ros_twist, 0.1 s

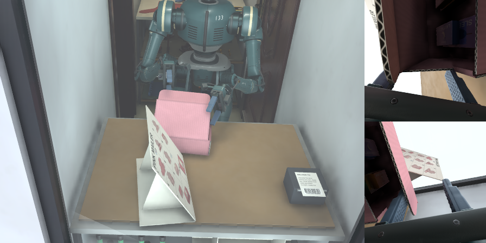R 598 -117 1016, 98 17 -7, 7 1 100, 60. L 660 64 935, 89 -29 -35, -28 24 -93, 74. Base. Camera 1918 48 1769, -82 -7 -57, -11 99 4

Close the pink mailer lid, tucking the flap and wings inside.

right_twist: {linear: {x: -0.120, y: -0.004, z: 0.008}, angular: {x: -0.03, y: 0.09, z: 0.00}}
right_gripper: {position: 0.046}
left_twist: {linear: {x: 0.001, y: -0.001, z: 0.051}, angular: {x: -0.01, y: -0.01, z: -0.06}}
left_gripper: {position: 0.075}
cmd_vel: {linear: {x: 0.000, y: 0.000}, angular: {z: 0.00}}
